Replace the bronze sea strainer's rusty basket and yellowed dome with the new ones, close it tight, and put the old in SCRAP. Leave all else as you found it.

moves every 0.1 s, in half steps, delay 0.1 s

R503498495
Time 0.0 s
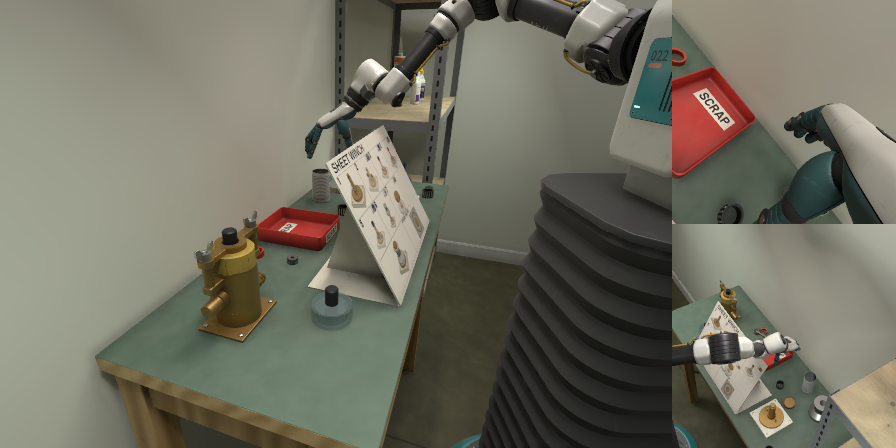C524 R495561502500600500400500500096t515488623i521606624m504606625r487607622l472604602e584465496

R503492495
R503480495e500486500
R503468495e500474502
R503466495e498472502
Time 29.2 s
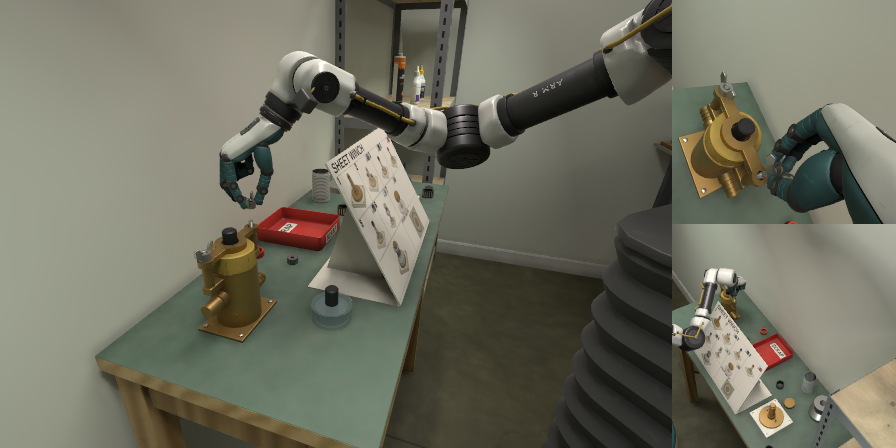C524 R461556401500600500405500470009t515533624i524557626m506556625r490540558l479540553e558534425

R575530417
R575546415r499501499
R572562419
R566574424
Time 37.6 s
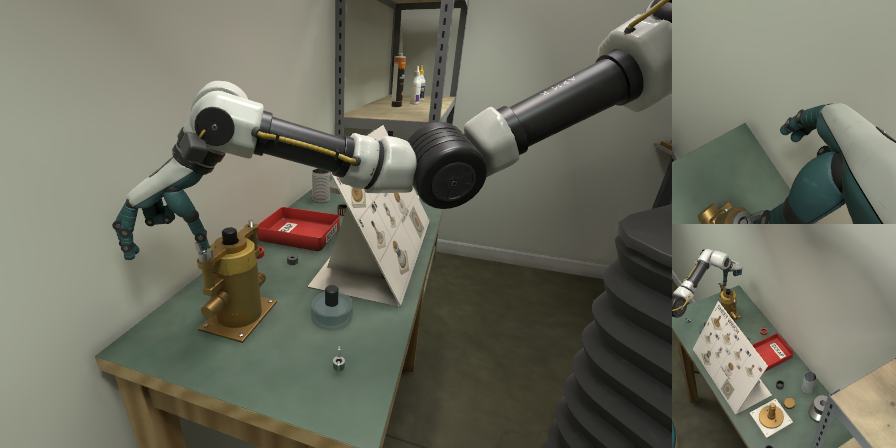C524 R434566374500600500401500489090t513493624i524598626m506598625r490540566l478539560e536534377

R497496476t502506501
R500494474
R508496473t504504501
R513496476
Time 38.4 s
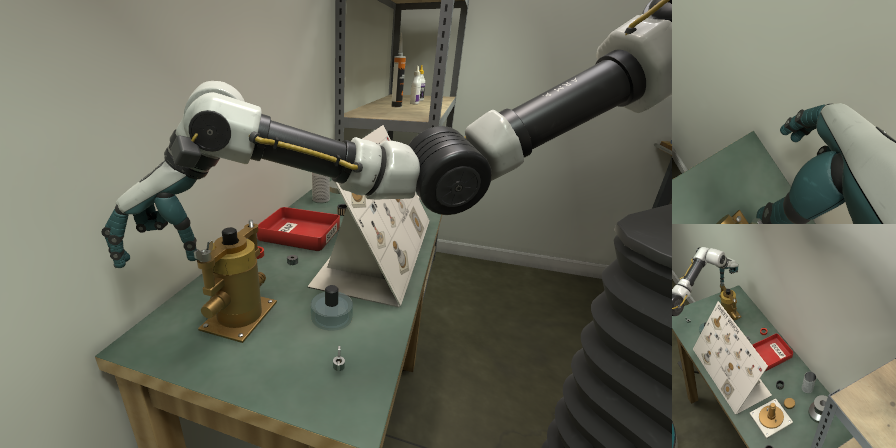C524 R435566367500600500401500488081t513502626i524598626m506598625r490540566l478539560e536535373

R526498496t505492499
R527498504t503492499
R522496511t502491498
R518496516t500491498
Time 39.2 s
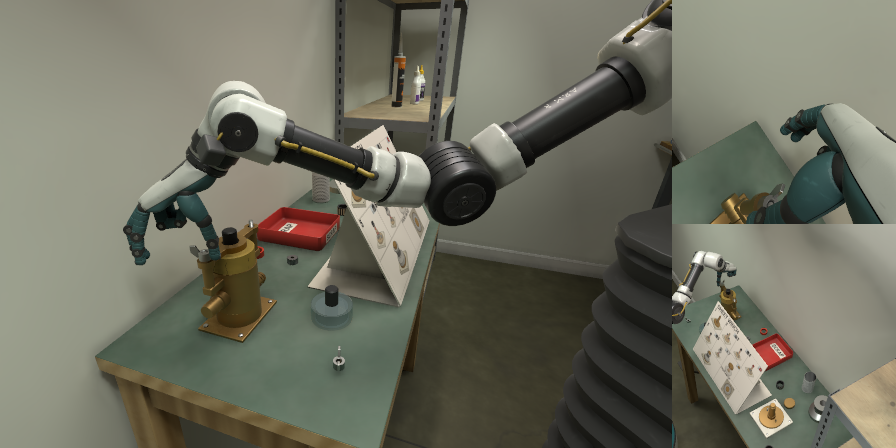C524 R440566370500600500401500489089t520494624i524598626m506598625r490540566l478539560e541541378

R493494519t493499499
R488494518t493500500
R486494512t493502500
R483494506
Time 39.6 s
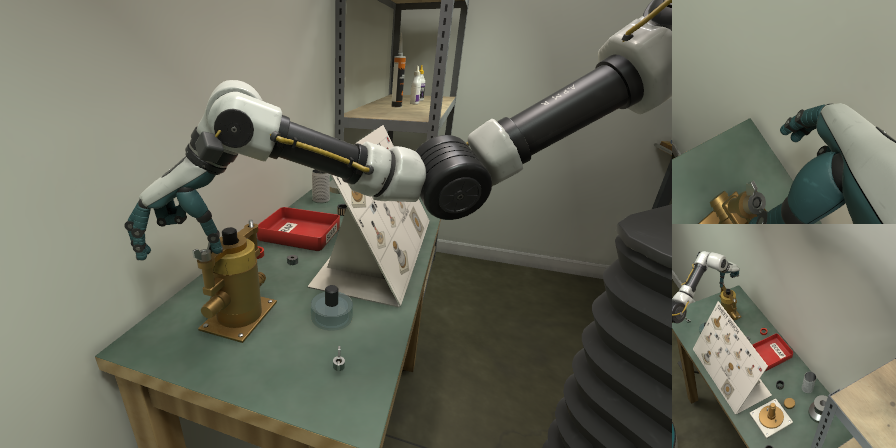C524 R439566374500600500401500489093t516490623i524598626m506598625r490540566l478539560e540540380

R482496501t495505501
R481494495t496506501
R482496490t498507501
R486496486
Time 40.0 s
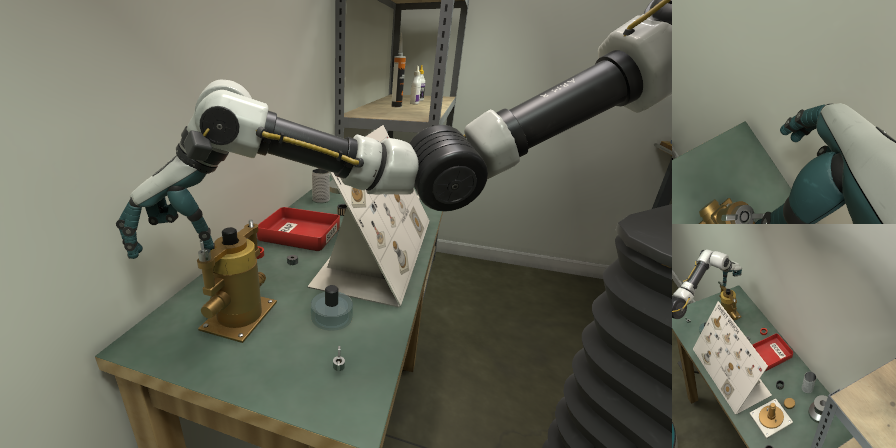C524 R435566374500600500401500489092t511491623i524598626m506598625r490540566l478539560e537536378

R489496481t502506502
R495496478t503506502
R499494476t504506502
R503496475t505505501
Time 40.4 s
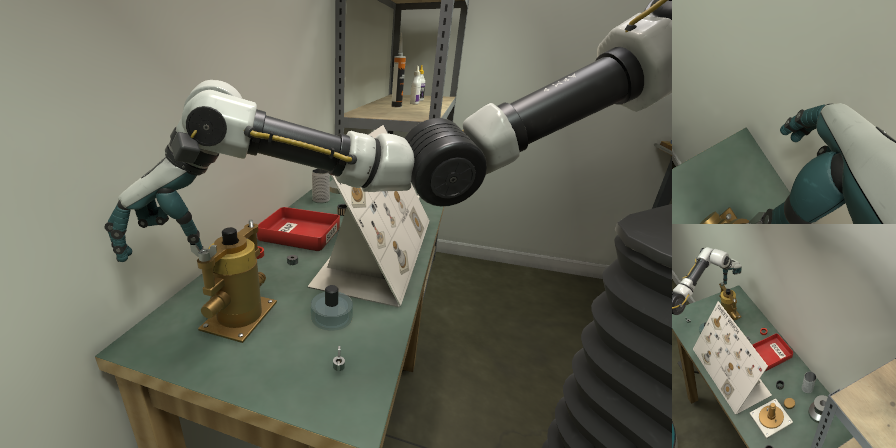C524 R433566371500600500401500489087t510496624i524598626m506598625r490540566l478539560e535533375

Rt506503501
R505496491t506501500
R505496495t506500500
Rt506499500
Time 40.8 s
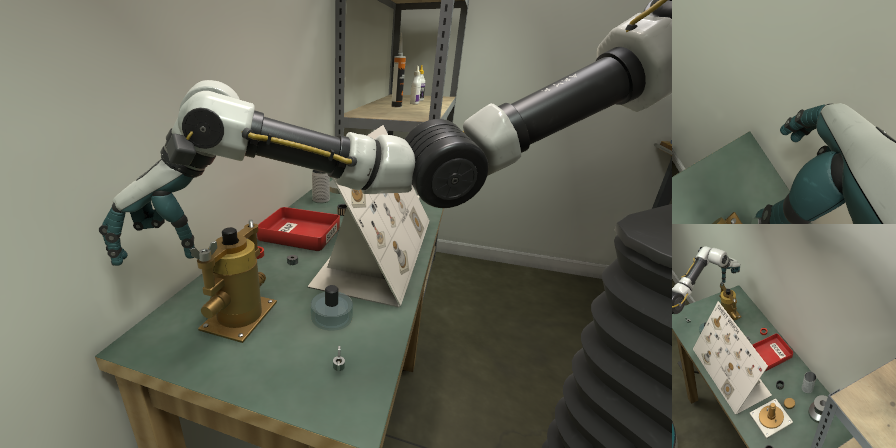C524 R432566369500600500401500488084t513500625i524598626m506598625r490540566l478539560e535533373

Rt505498500
Rt505497500
Rt504496500
R509496493
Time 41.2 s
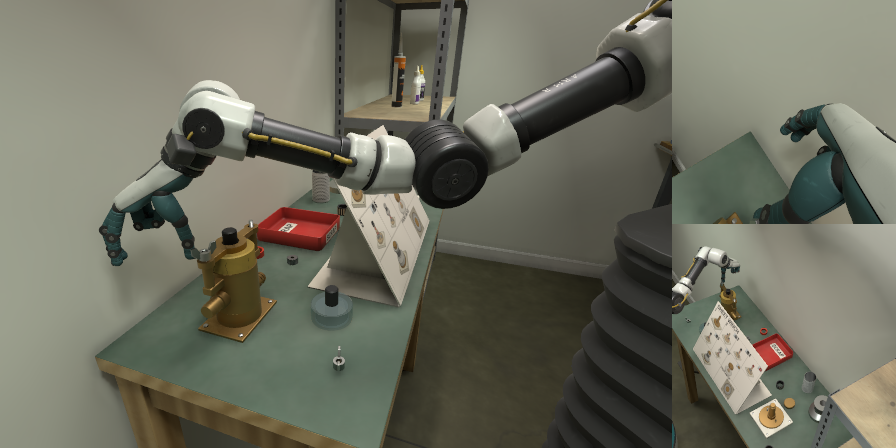C524 R432566369500600500401500488084t515499625i524598626m506598625r490540566l478539560e535533373

R514496486t504495499
R520496483
R524496486t504495499
R525496492t503495499
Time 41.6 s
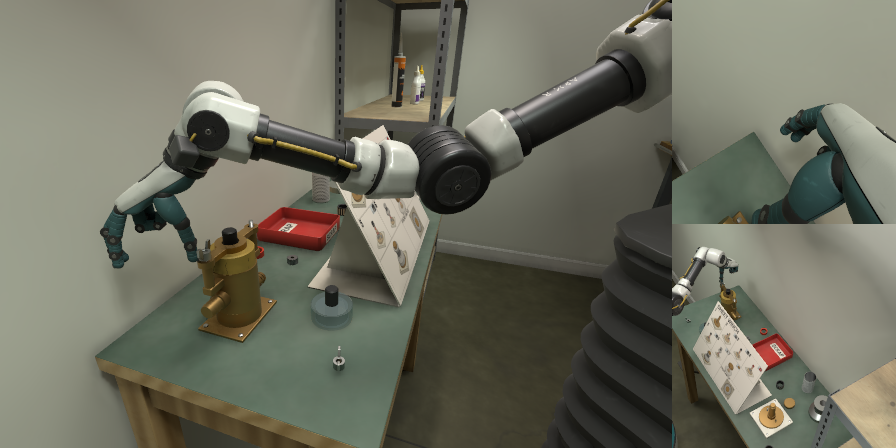C524 R434566367500600500401500488085t517498625i524598626m506598625r490540566l478539560e536535373

R526496498t501495499
R525496505t500494499
R523496509
R520496513t498494499
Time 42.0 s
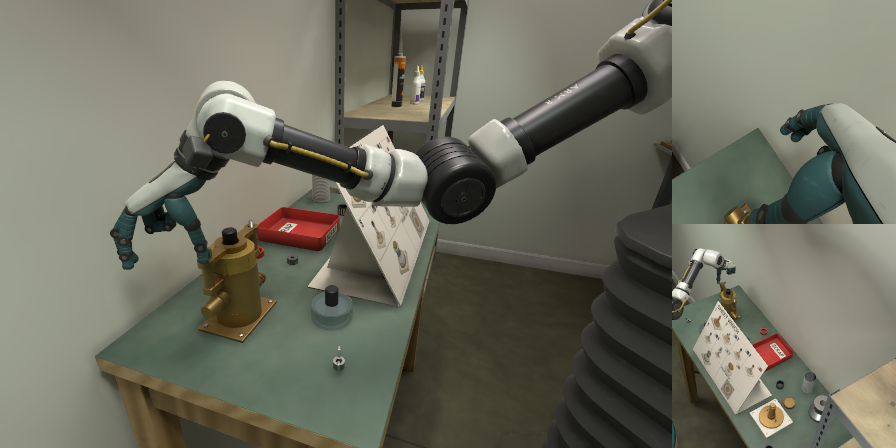C524 R438566366500600500401500489086t518497625i524598626m506598625r490540566l478539560e539539374

R515494518t497496499
R511494521
R505494522t496497499
R501496520t495498499
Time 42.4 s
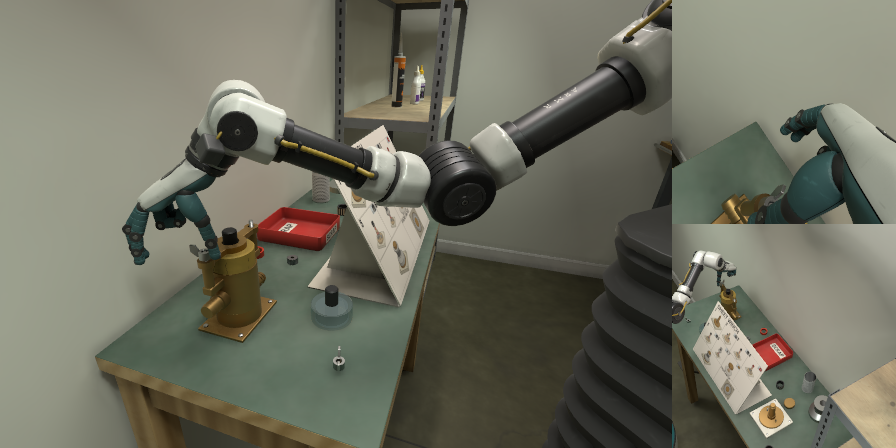C524 R440566370500600500401500489090t519493624i524598626m506598625r490540566l478539560e541541378

R495496521t494499499
R491496519t494500499
R486494514t494501499
R483494508t494503500
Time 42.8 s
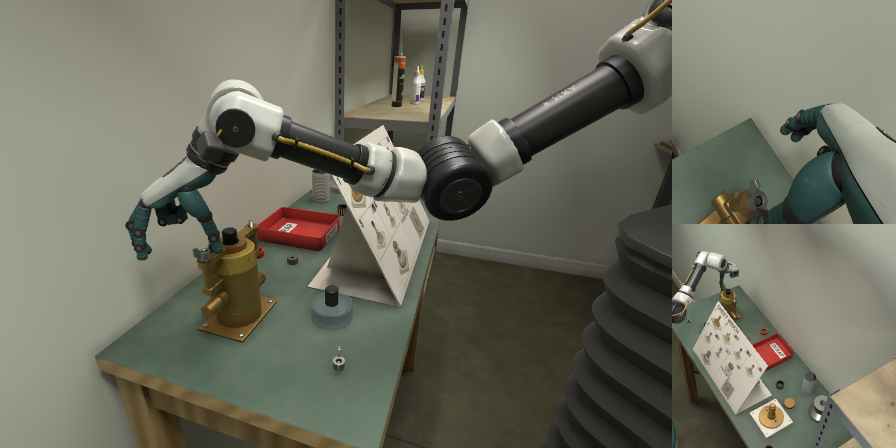C524 R439566373500600500401500489092t517492624i524598626m506598625r490540566l478539560e540540380

R482494502t495504500
R482494499t496504501
R483496492t498505501
R484496486t499505501
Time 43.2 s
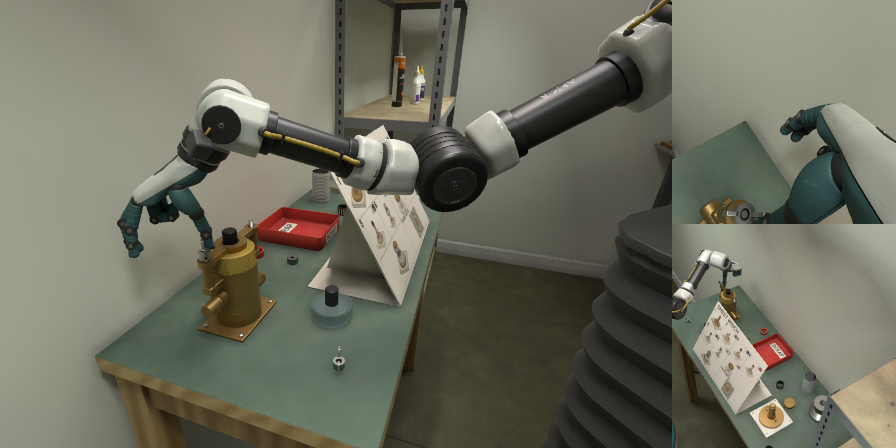C524 R436566374500600500401500489091t512492623i524598626m506598625r490540566l478539560e537536378

R487496482t501506501
R491496479t502506502
R497496478t503506502
R503496475t504505502
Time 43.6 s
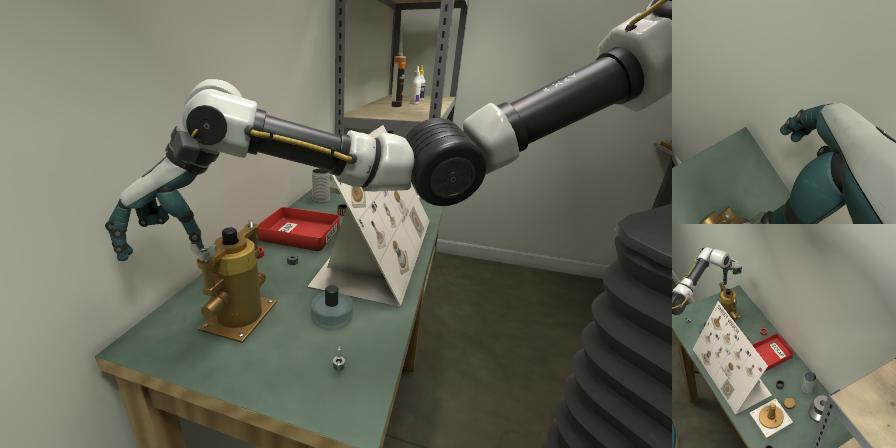C524 R433566372500600500401500489089t510494624i524598626m506598625r490540566l478539560e535533375

R507496477t505505501
R513496478t506503501
R517496479500502500500t507501500
R524496483
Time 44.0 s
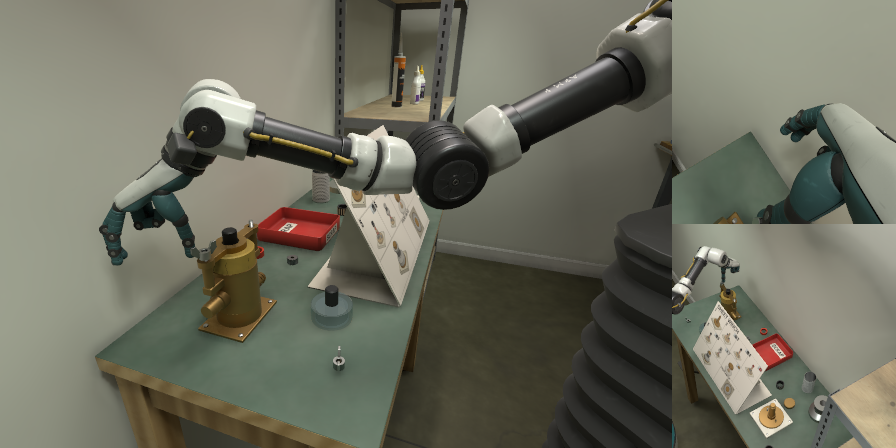C524 R433565369500600500401500489083t512500625i524598626m506598625r490540566l478539560e535533373

R527496488t506497500
R527498494t505494500
R526498500t504493499
R523498507t503493499
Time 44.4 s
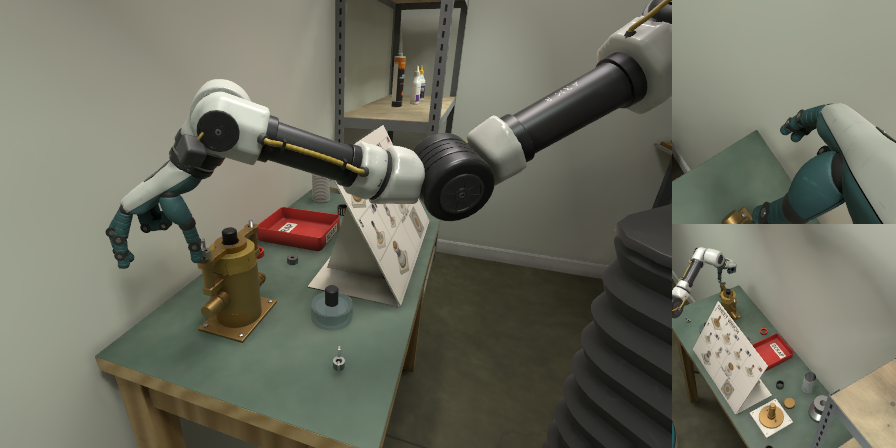C524 R437565366500600500401500489082t517501626i524598626m506598625r490540566l478539560e538537373

R522496513t501492498
R518496516t499492498
R513494518t497494499
R507496521t496495499
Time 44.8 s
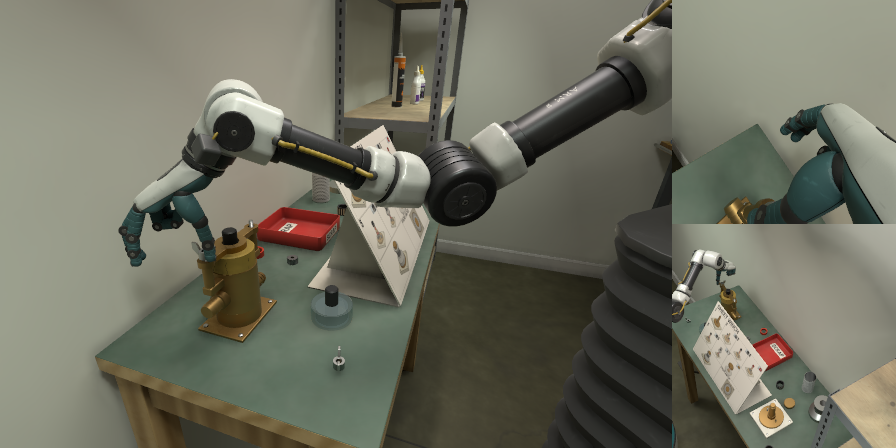C524 R440565368500600500401500489087t520496624i524598626m506598625r490540566l478539560e540541376

R503496522t495496499
R497496521t494497499
R493496519t493498499
R488494518t493500500
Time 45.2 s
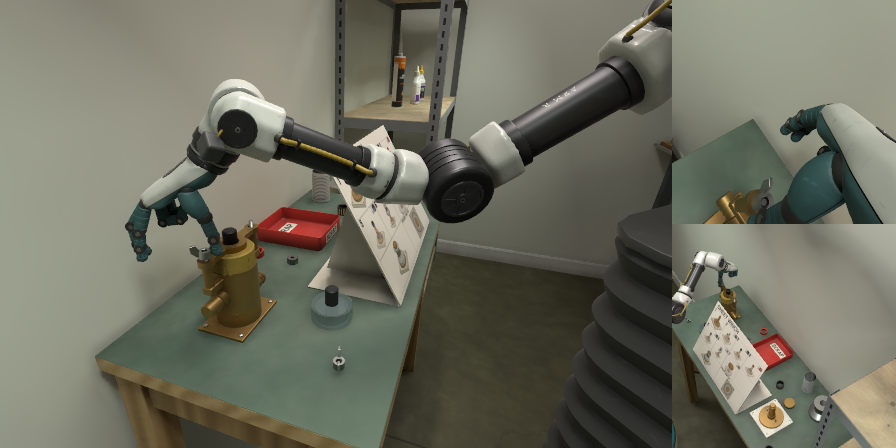C524 R440566372500600500401500490091t519492624i524598626m506598625r490540566l478539560e540541379

R486494512t493502500
R481494507
R480494501t495505501
Rt497506501
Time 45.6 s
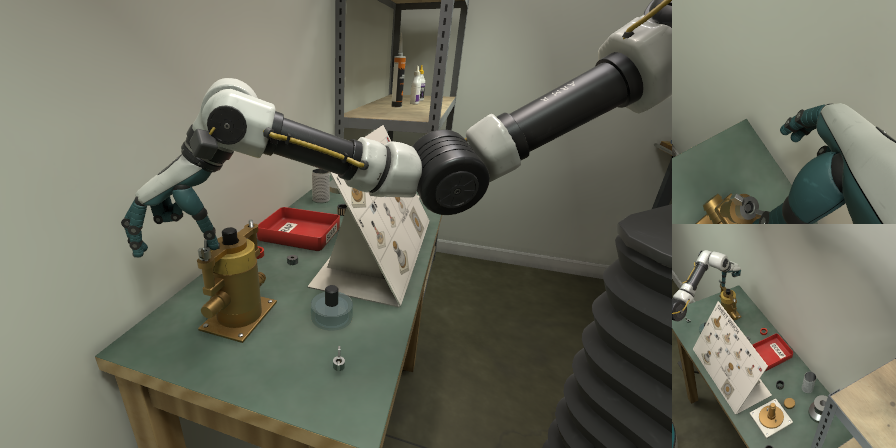C524 R437565375500600500401500490093t513490623i524598626m506598625r490540566l478539560e538538379

R495496497t498507501
Rt500507501
Rt501506501
Rt502505501
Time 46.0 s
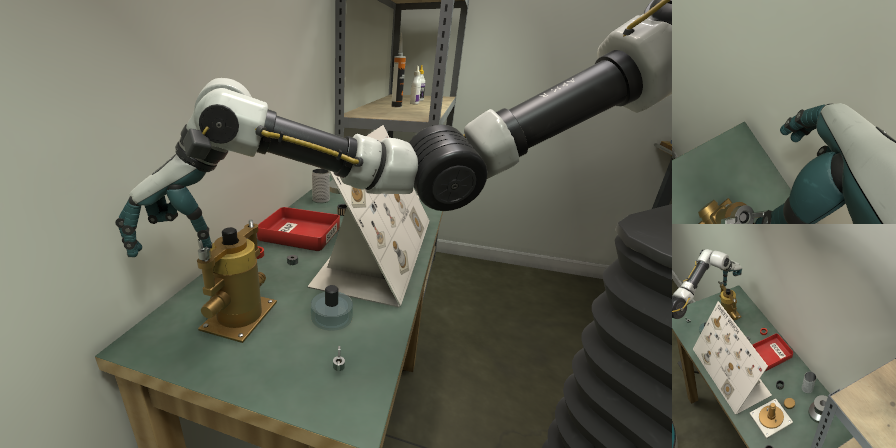C524 R435565374500600500401500489089t511494624i524598626m506598625r490540566l478539560e537536378

Rt502505501
Rt503505501
R497496494
R491496491t503504501
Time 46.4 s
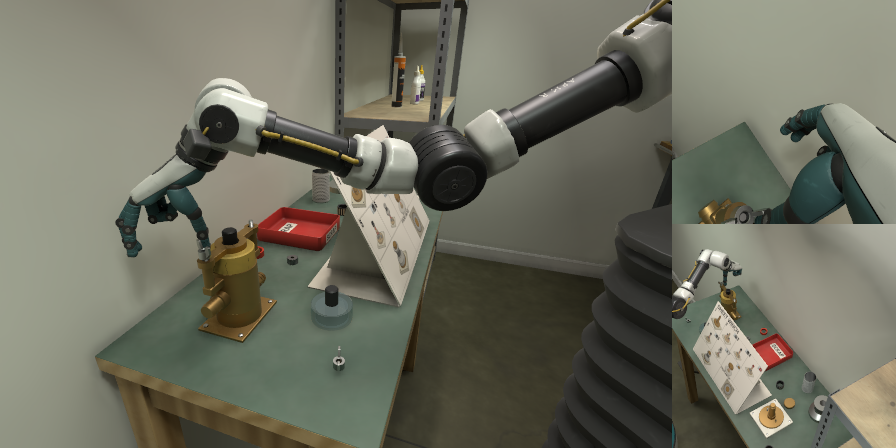C524 R435565374500600500401500489087t513496624i524598626m506598625r490540566l478539560e537536378

R488494486t503503501
R489494481t504503501
R495496478
R499496476t504503501
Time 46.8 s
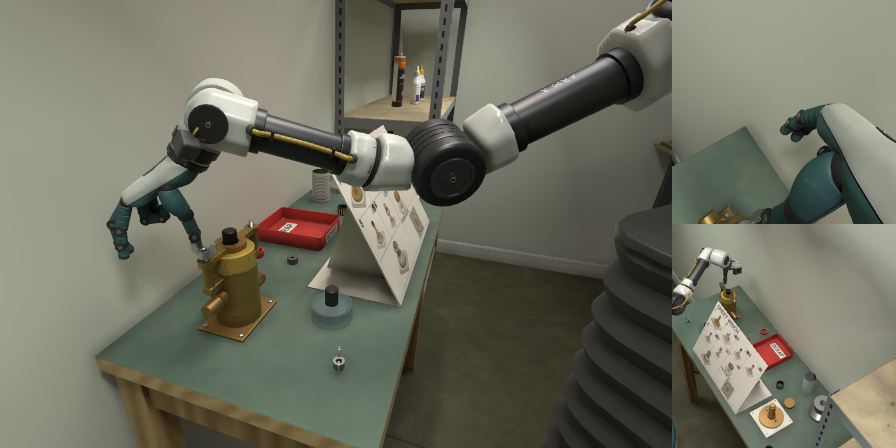C524 R433565372500600500401500489087t513496624i524598626m506598625r490540566l478539560e535533376

R505496475
R509494477t505502501
R515496480t505500501
R520496481t505498500
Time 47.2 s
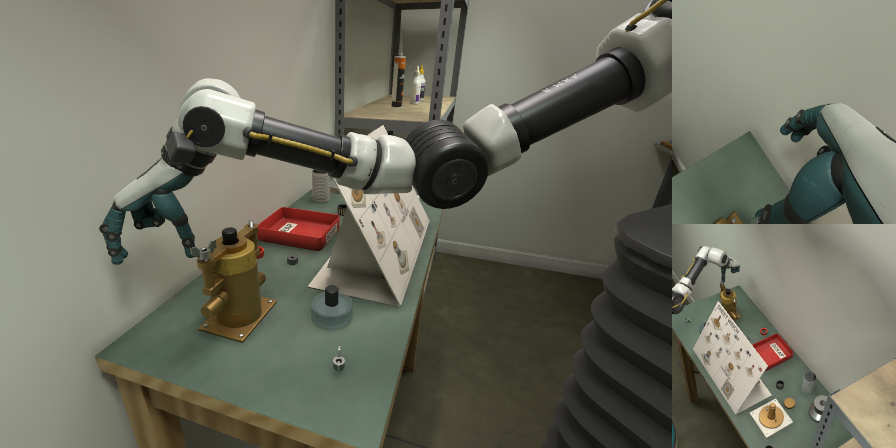C524 R433565369500600500401500489083t514500625i524598626m506598625r490540566l478539560e535533373

R524498485
R527496490t505495499
R526496498
R525496505t502494499
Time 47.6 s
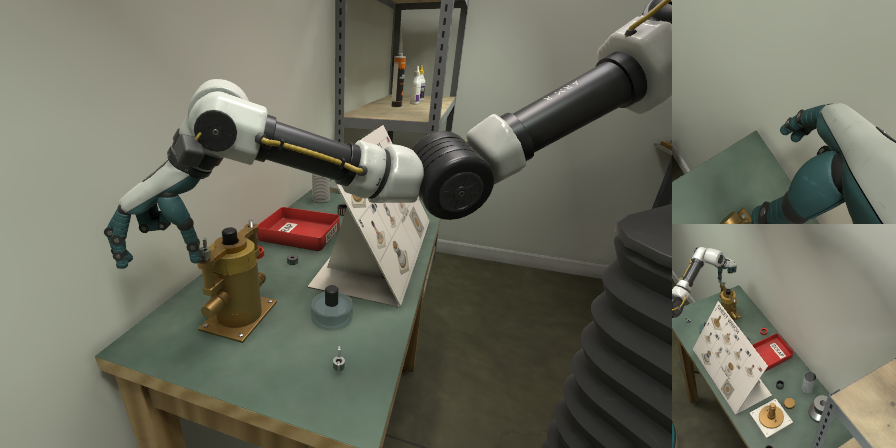C524 R436565366500600500401500489083t518500626i524598626m506598625r490540566l478539560e537537373

R523496509t500492498
R522496513t499492498
R517496518t497492498
R511496521
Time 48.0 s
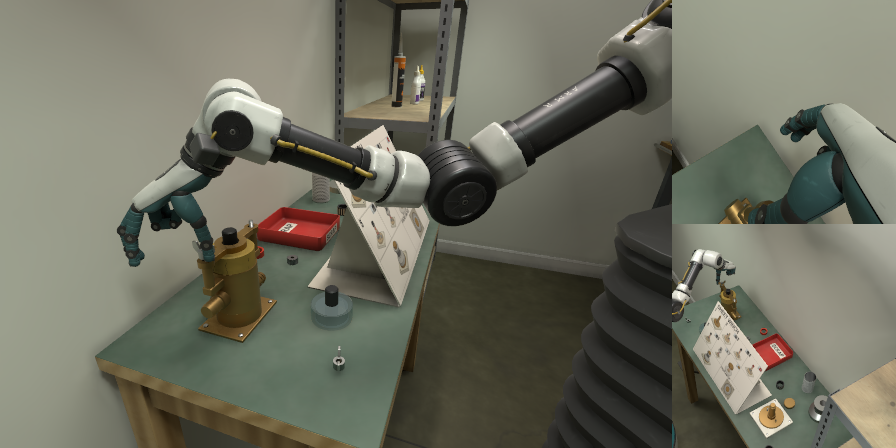C524 R440565368500600500401500489087t519496625i524598626m506598625r490540566l478539560e540540376

R505494522t496496499
R499488520t495497499
R495484521t494498499
R491482519
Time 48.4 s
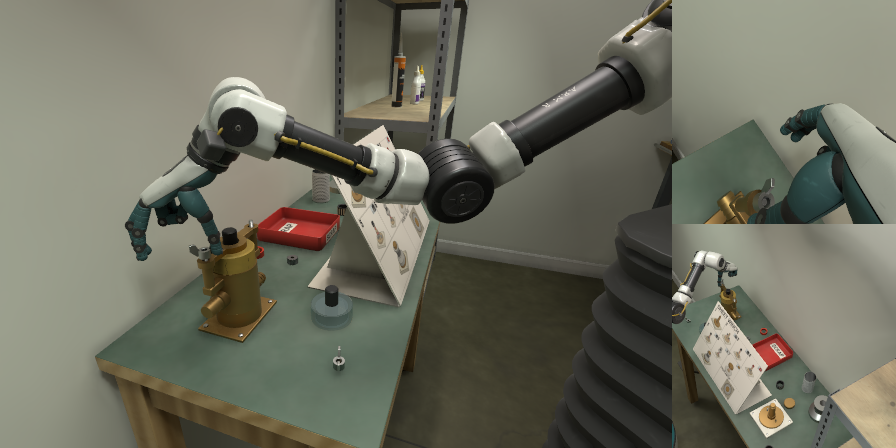C524 R440565372500600500401500490091t519492624i524598626m506598625r490540566l478539560e540541379

R486486516t494501500
R483490508t494503501
R482494502t495504501
R481496495t501504501
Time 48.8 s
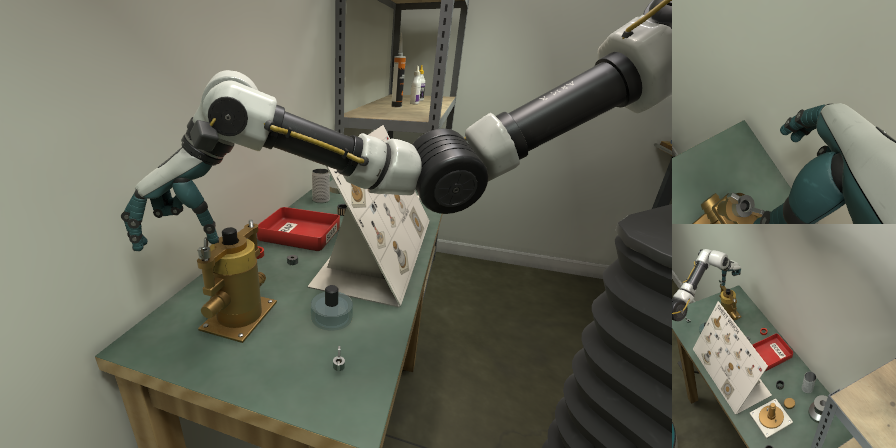C524 R438563375500600500401500490091t513492623i524598626m506598625r490540566l478539560e538537380

R482496488
R486496484t503502501
R490494483t502500500
R493496481
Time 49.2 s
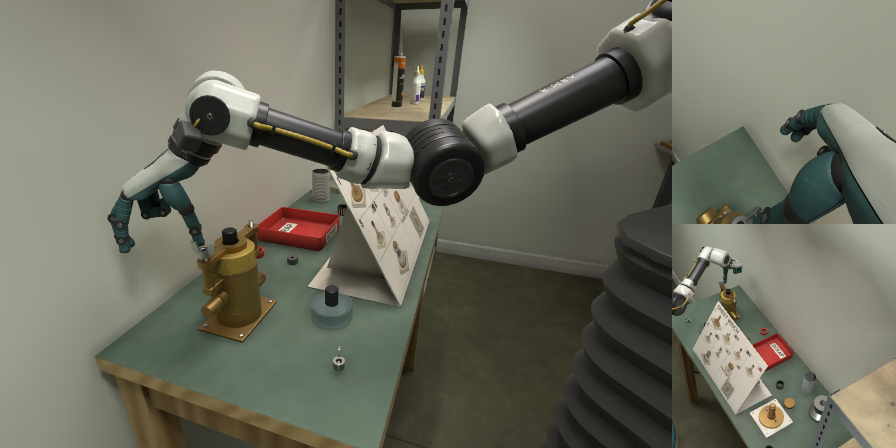C524 R433563373500600500401500489088t514495625i524598626m506598625r490540566l478539560e535533376

R497494478
R503496477
R505494481
R508496485
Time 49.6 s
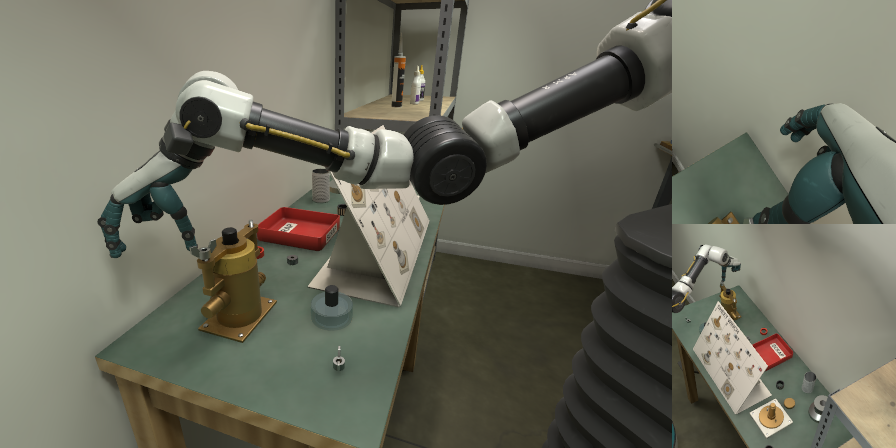C524 R432563370500600500401500489088t515495624i524598626m506598625r490540566l478539560e534531373

R505486491
R502468498
R518460499
R548468499
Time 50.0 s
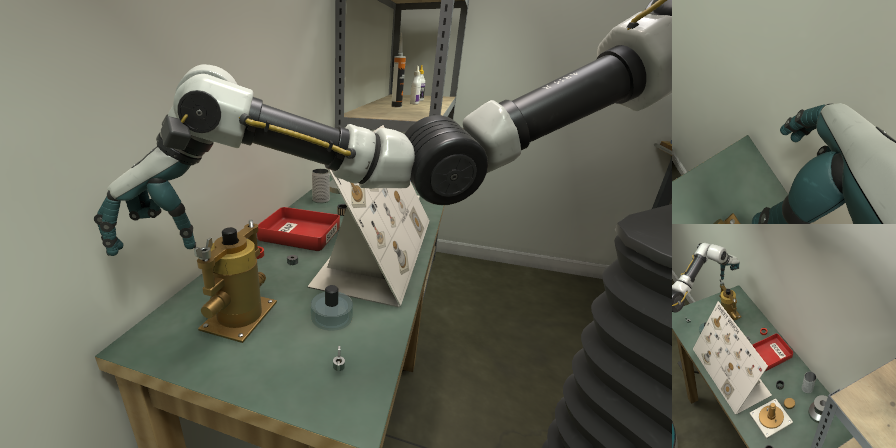C524 R432561368500600500401500489088t515495624i524598626m506598625r490540566l478539560e534531372

R576494508
R588514522
R572530526
R547538516
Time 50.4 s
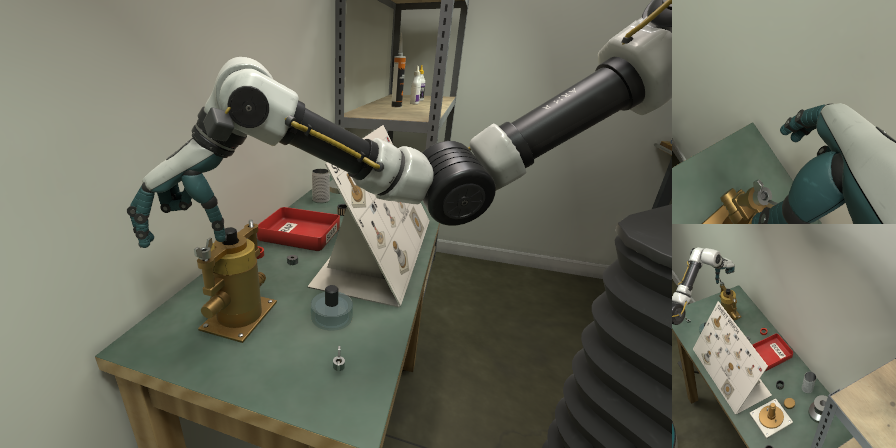C524 R445560370500600500401500489088t515495624i524598626m506598625r490540566l478539560e541542379

R521530505
R508516499
hold
hold
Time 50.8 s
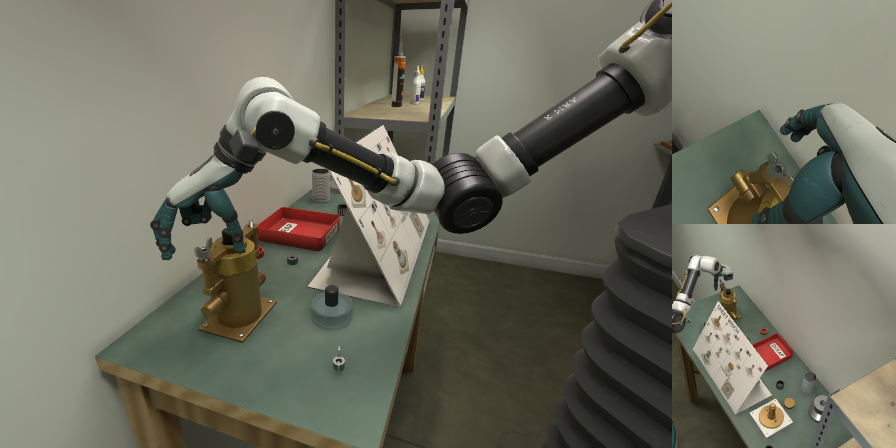C524 R449565372500600500401500489088t515495624i524598626m506598625r490540566l478539560e546547384

hold
hold
hold
hold
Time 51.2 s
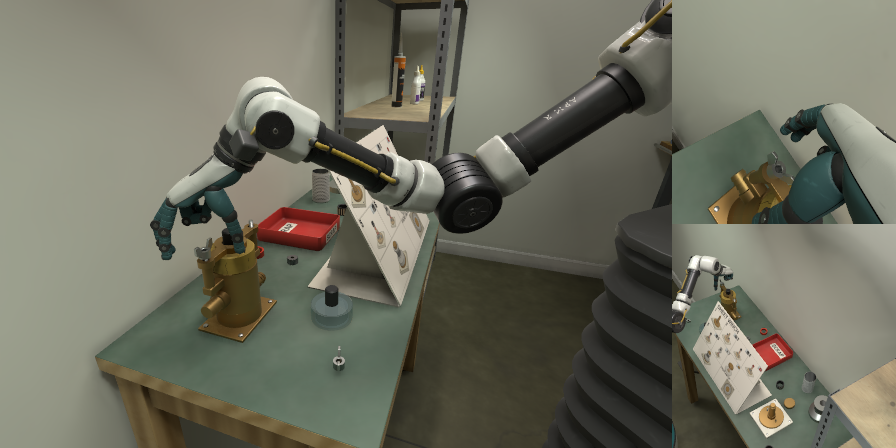C524 R449565372500600500401500489088t515495624i524598626m506598625r490540566l478539560e546547384

R504496499
hold
hold
hold
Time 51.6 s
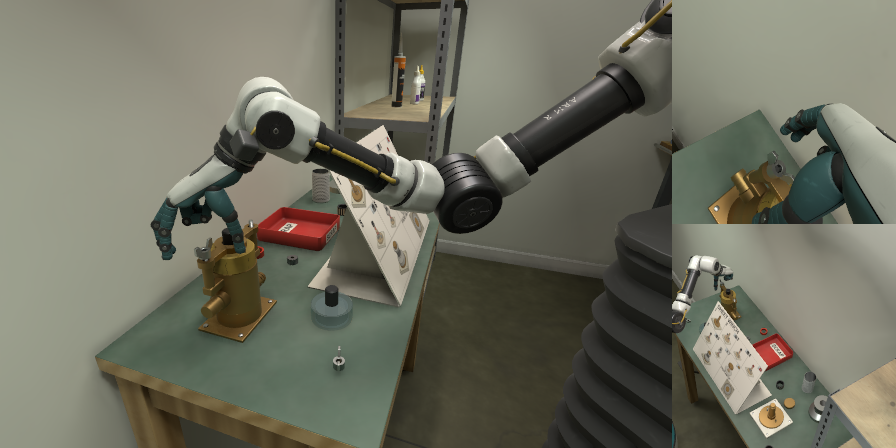C524 R449565372500600500401500489088t515495624i524598626m506598625r490540566l478539560e547547384

Rt500505500i500496500m500495500
hold
Rt500505500
Rt500505500i500497500m500495500
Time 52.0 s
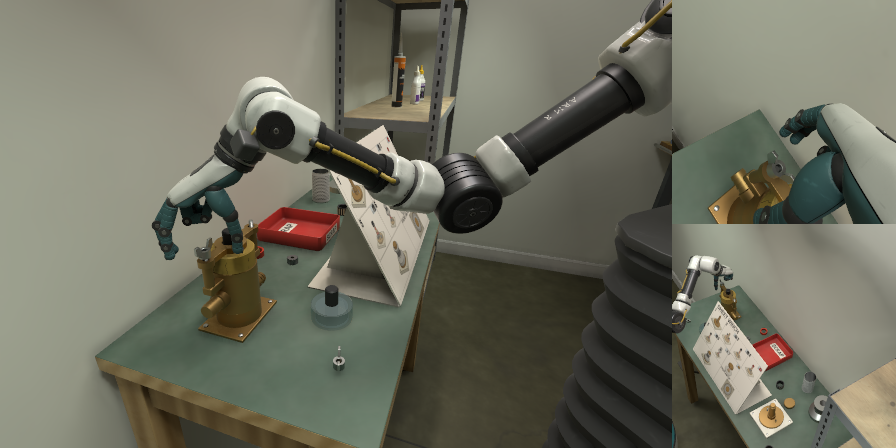C524 R449565372500600500401500489081t515499624i524595626m506595625r490540566l478539560e547547384

Rt500505500i500497500m500495500
Rt500505500i500497500m500495500
Rt500505500i500497500m500495500
Rt500505500i500497500m500495500
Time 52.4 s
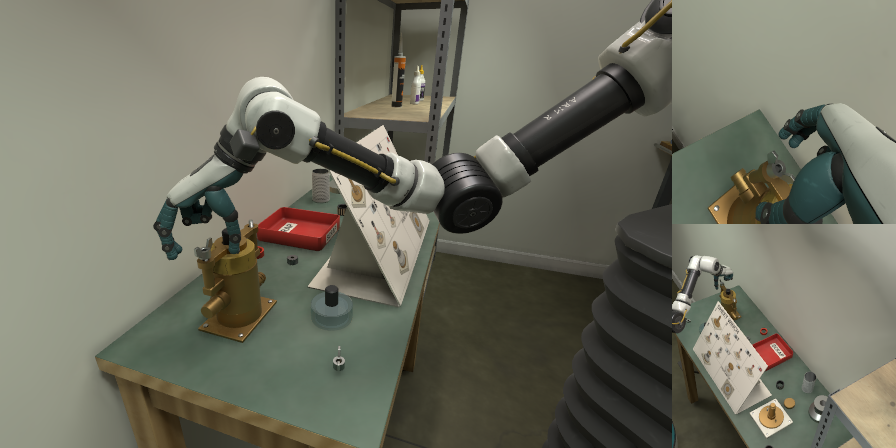C524 R449565372500600500401500489070t515505624i524591626m506589625r490540566l478539560e547547384

Rt500504500i500497500m500495500
Rt500504500i500497500m500495500
Rt500504500i500497500m500495500
Rt500504500i500497500m500495500
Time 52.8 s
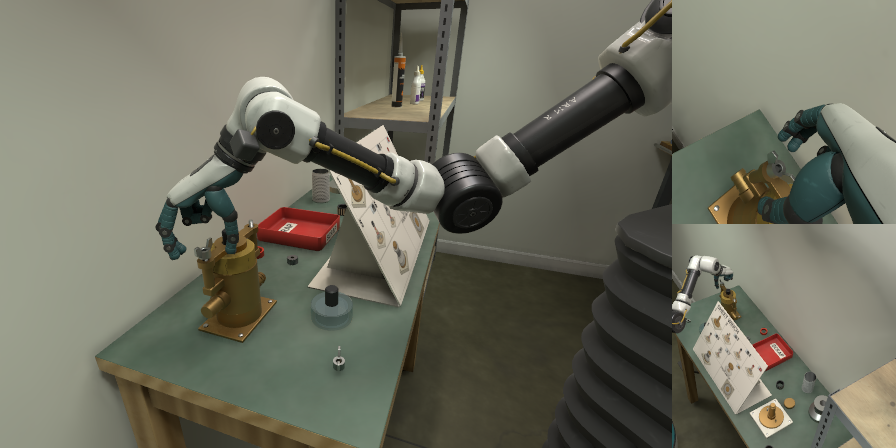C524 R449565372500600500401500489060t515510624i523587626m506582626r490540566l478539560e547547384

Rt500504500i500497500m500495500
Rt500504500i500496500m500495500
Rt500504500i500496500m500495500
Rt500504500i500496500m500495500
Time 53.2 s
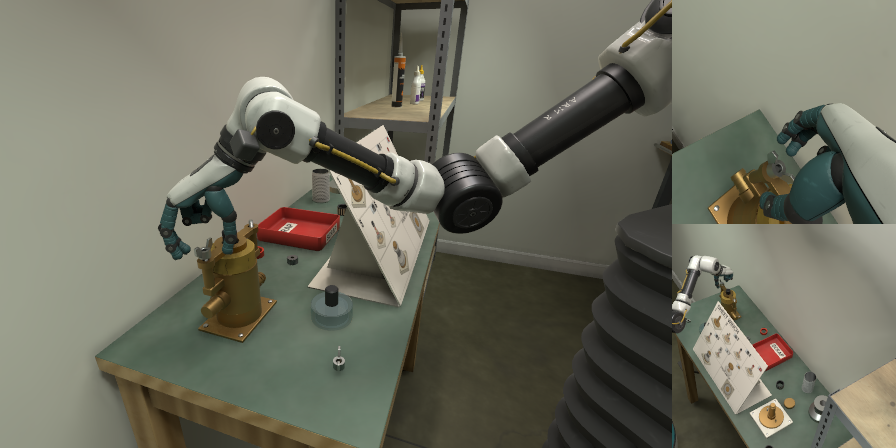C524 R449565372500600500401500489050t515515624i523583626m506576626r490540566l478539560e547547384

Rt500504500i500496500m500495500
Rt500504500i500495500m500495500
Rt500504500i500495500m500495500
Rt500504500i500494500m500495500
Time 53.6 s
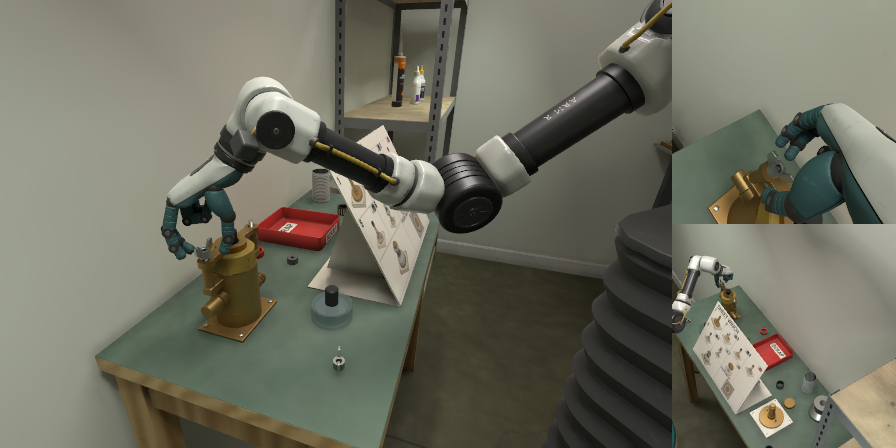C524 R449565372500600500401500489040t515519624i523578626m506570626r490540566l478539560e547547384

Rt500504500i500494500m500495500
Rt500504500i500494500m500495500
Rt500504500i500494500m500494500
Rt500504500i500494500m500494500
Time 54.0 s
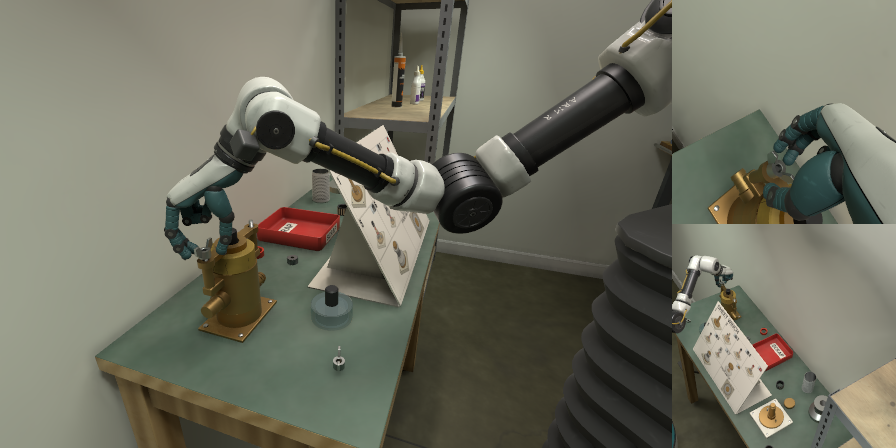C524 R449565372500600500401500489029t515524624i523571626m506564626r490540566l478539560e547547384

Rt500505500i500494500m500494500
Rt500505500i500494500m500494500
Rt500505500i500494500m500494500
Rt500505500i500493500m500500499
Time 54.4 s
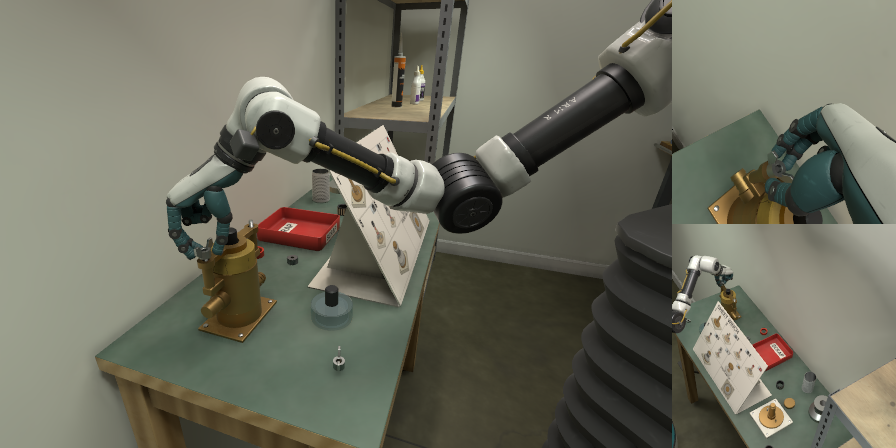C524 R449565372500600500401500489016t515529625i523563626m506558626r490540566l478539560e547547384

Rt500505500i500493500
Rt500505500i500493500m500501499
Rt500504499i500497499m500494499
Rt501509497i499495497m500491497r500500497l501500498
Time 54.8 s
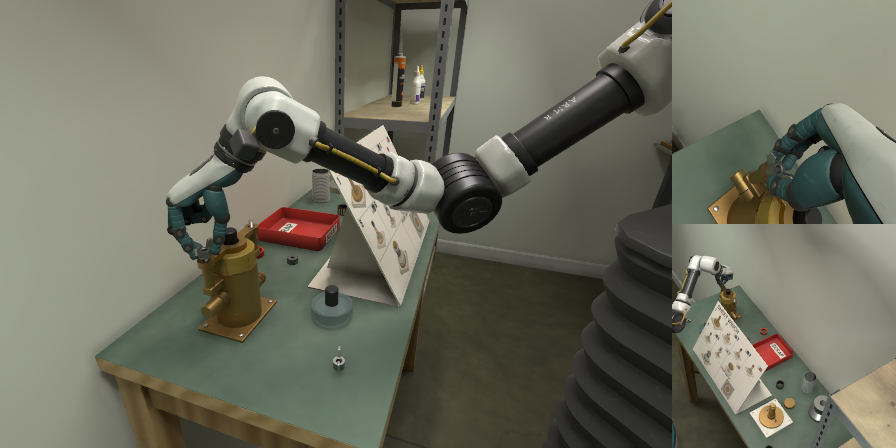C524 R449565372500600500401500489011t515532625i524559627m506559625r490540566l478539560e547547384

R502496500500496500500t502511496i498494497m500491497
R504496499500488500500t502512496i498493497m499492496r500500497l501500497
R504492499500480500500t502513496r500500497l501500497
R504490497500476500500m499492497r500500497
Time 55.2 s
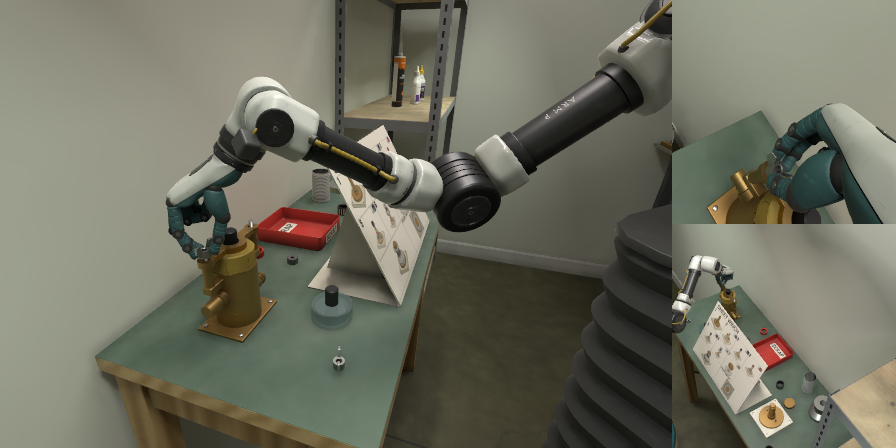C524 R449565372500600500401500486009t515533624i524558626m507556626r490540563l479539557e546547385

R504484497500478502500t502513496i499492497r500500497l500500498
R504478499500482502500r500500497l500500498
R504468499500488500500l500500498
R504452497r500501497l500501498
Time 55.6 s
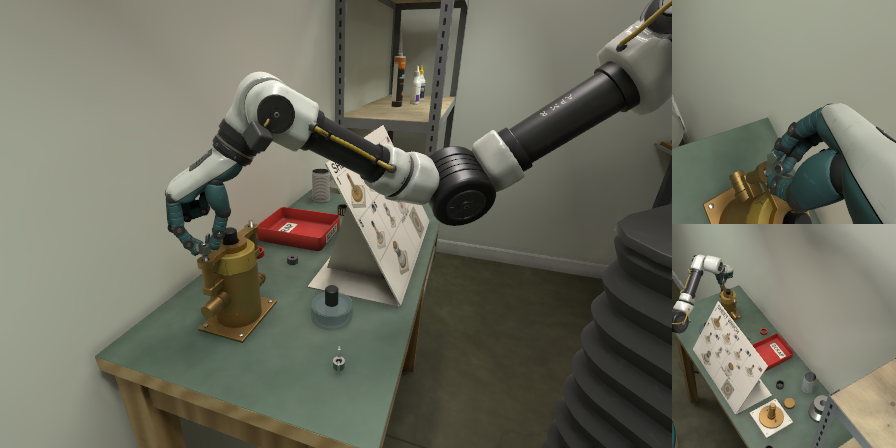C524 R449563372500600500404500471008t516533624i524558625m506555626r490540559l479539554e546546388

R509448491500500500500
R530470468500508500500
R549506447500516500500m500494497r499501499l500501499
R560544435500520500500
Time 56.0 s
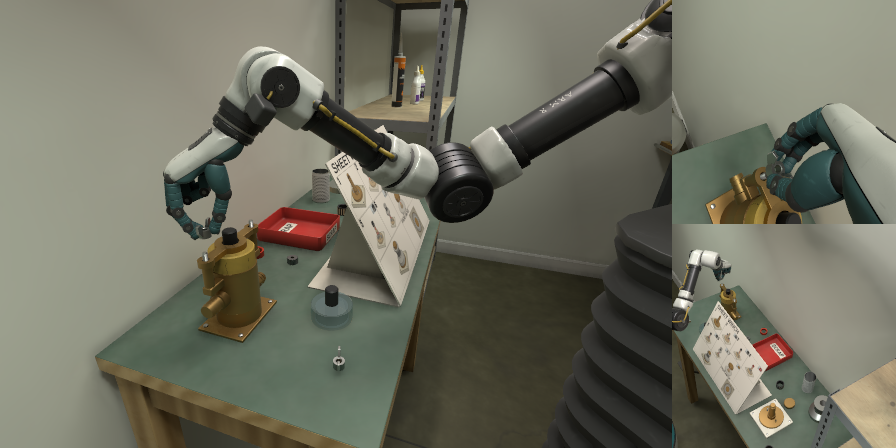C524 R452556369500600500404500473008t516533624i524558625m506555626r490541557l479540552e544544387

R558566437500518500500
R551582446500516500500r500502499l500501499
R541590458500512500500
R528600472500510500500
